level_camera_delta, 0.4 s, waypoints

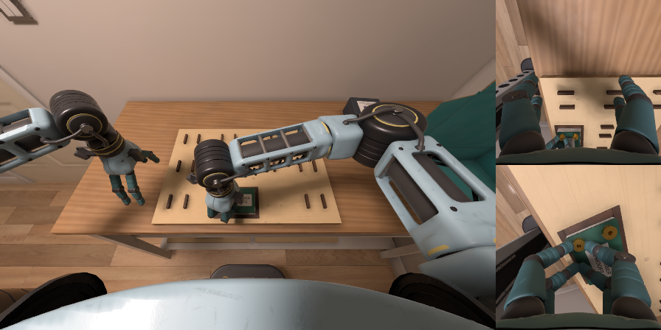R -59 484 180, 1 100 1, 39 -1 92, 11, tips 18 -13 129, 19 15 130, -19 6 127, -19 -5 127. L -291 430 243, 0 100 0, 1 0 100, 112, tips 19 65 131, 19 -65 131, -19 -66 131, -19 65 131. Base. Head 0 56. Camera 540, 0 83 56, 100 0 0

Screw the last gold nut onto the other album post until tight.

R484500490500620501489t500516493i500473486m500482490r500518490 L500500500500500500500t500500500i500500500m500499500r500500500 B500500500
